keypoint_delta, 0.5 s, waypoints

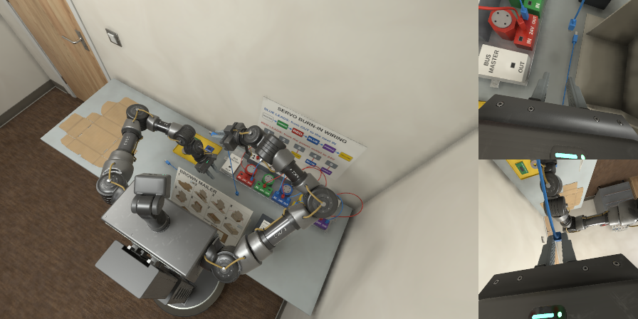R -34 881 589, -71 57 42, -51 0 -86, 14. L -52 1275 599, 49 82 -29, -51 0 -86, 34. Base. Camera 1404, 6 88 48, 100 -6 0

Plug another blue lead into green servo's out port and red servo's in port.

R500474500494500488508500512 L500500500
